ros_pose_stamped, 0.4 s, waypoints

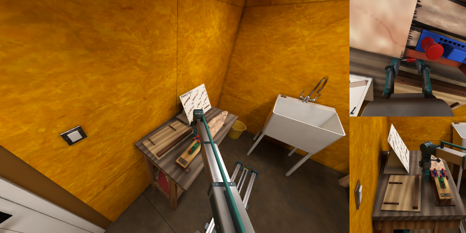R 678 556 25, 0 0 -100, -96 -29 0, 39. Base. Camera 20 226 788, 60 51 -62, 65 -76 0
pose: {position: {x: 0.6783, y: 0.5557, z: 0.0251}, orientation: {x: 0.805, y: -0.594, z: 0.001, w: 0.002}}
gripper: {position: 0.0392}
base: {forward: 0.0000, left: 0.0000, turn_left: 0.000}

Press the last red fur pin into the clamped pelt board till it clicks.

pose: {position: {x: 0.6885, y: 0.6006, z: 0.0638}, orientation: {x: 0.769, y: -0.639, z: 0.007, w: -0.004}}
gripper: {position: 0.0355}
